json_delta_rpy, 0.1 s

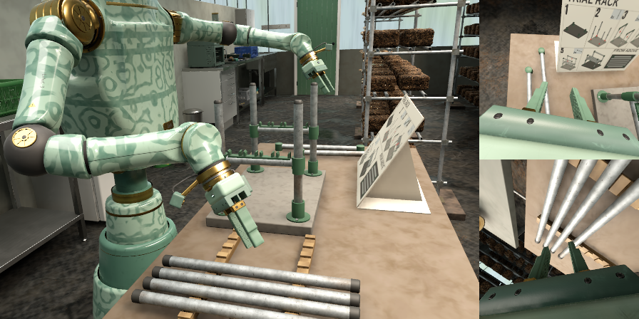R 489 -372 124, 54 -20 -82, -52 69 -51, 35. L 557 525 275, 55 -15 -82, -26 -97 1, 44. Base. Camera 662 -987 483, -28 91 -30, 96 28 -4

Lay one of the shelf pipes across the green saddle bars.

{"right": {"position": {"x": -1.7, "y": 3.5, "z": -2.1}, "rotation": {"roll": 2.5, "pitch": -0.4, "yaw": -2.9}}, "left": {"position": {"x": 0.9, "y": 2.7, "z": -2.5}}}
